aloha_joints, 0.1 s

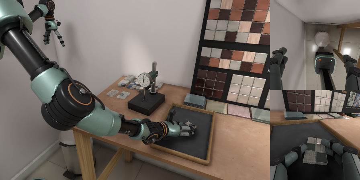R joints -21 49 64 78 18 65, 424 -717 23, 81 -47 -34, -44 -88 17, 38, tips 0 -28 145, 12 22 145, -12 31 147. L joints 58 0 58 0 -116 90, 657 237 240, 0 0 -100, 0 -100 0, 126, tips 0 75 145, 12 -74 147, -12 -74 147. Torso joints 763. Camera -250 -782 544, 80 37 -47, 42 -91 0
[1.008, 0.000, 1.009, -0.002, -2.016, 1.570, 1.00, 0.000, 0.075, 0.145, 0.012, -0.074, 0.147, -0.012, -0.074, 0.147, -0.373, 0.854, 1.109, 1.357, 0.306, 1.142, 0.30, 0.000, -0.028, 0.145, 0.012, 0.022, 0.145, -0.012, 0.031, 0.147, 0.763]

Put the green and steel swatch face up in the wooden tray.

[1.008, 0.000, 1.009, -0.002, -2.016, 1.569, 1.00, 0.000, 0.075, 0.145, 0.012, -0.074, 0.147, -0.012, -0.074, 0.147, -0.378, 0.855, 1.114, 1.366, 0.308, 1.136, 0.18, 0.000, -0.023, 0.144, 0.012, 0.022, 0.145, -0.012, 0.023, 0.145, 0.763]
